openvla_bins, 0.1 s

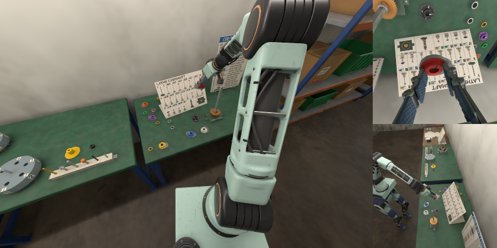R 96 -261 787, -32 18 93, -81 46 -37, 35. Base. Camera 803, 0 -63 -78

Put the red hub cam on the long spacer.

143 120 123 128 122 120 0 128 128 128
